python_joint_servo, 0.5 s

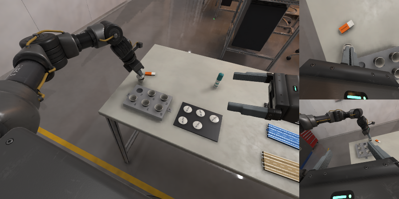R joints 53 35 -27 124 -63 13 -99, 452 -55 332, 1 97 -24, 100 -2 -1, 110. L joints 77 44 -80 75 -63 -9 -92, 673 349 71, 38 -19 -91, -46 -89 0, 2. Torso joints 769. Camera 120 32 610, 58 27 -77, 43 -90 0
right.servo_j([0.930, 0.613, -0.474, 2.156, -1.106, 0.232, -1.722])
right.gripper.move(0.110)
left.servo_j([1.338, 0.776, -1.397, 1.308, -1.096, -0.166, -1.603])
left.gripper.move(0.002)
torso.move(0.769)

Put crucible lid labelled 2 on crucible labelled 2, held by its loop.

left.servo_j([1.314, 0.754, -1.406, 1.266, -1.058, -0.168, -1.630])
left.gripper.move(0.003)
